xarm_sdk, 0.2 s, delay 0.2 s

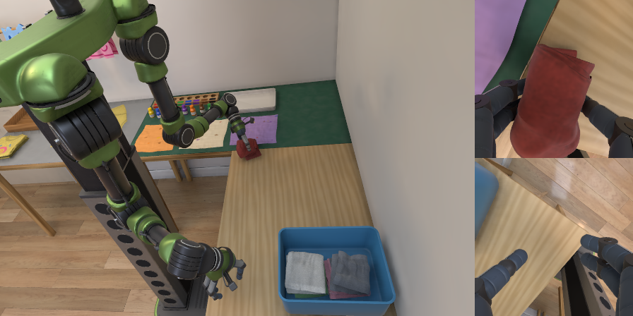R 326 -338 187, 0 0 -100, -77 -64 0, 60, tips 0 -39 145, 12 38 147, -12 38 147. L 310 431 55, 22 -13 -97, 37 -90 21, 39, tips 0 27 145, 12 -28 146, -12 -30 146. Base. Camera 542 -756 1062, -18 73 -66, 98 9 -17
right.set_servo_cartesian([325.6, -338.2, 187.3, -180.0, 0.1, -50.5])
right.set_gripper_position(404)
right.move_thumb(0.0, -39.1, 145.4)
right.move_index(11.5, 38.0, 146.8)
right.move_middle(-11.5, 38.0, 146.8)
left.set_servo_cartesian([309.9, 431.1, 55.2, 167.8, -8.7, 24.4])
left.set_gripper_position(264)
left.move_thumb(0.0, 27.1, 145.2)
left.move_index(11.5, -28.4, 146.1)
left.move_middle(-11.5, -30.0, 146.2)
base.move(0.0, 0.0, 0.0)

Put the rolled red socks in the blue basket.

right.set_servo_cartesian([325.6, -338.3, 187.3, -180.0, 0.1, -50.5])
right.set_gripper_position(406)
right.move_thumb(0.0, -39.3, 145.4)
right.move_index(11.5, 38.3, 146.9)
right.move_middle(-11.5, 38.3, 146.8)
left.set_servo_cartesian([315.0, 427.9, 87.3, 168.4, -8.8, 27.9])
left.set_gripper_position(252)
left.move_thumb(0.0, 26.5, 145.1)
left.move_index(11.5, -27.5, 146.1)
left.move_middle(-11.5, -29.0, 146.2)
base.move(0.0, 0.1, 0.0)
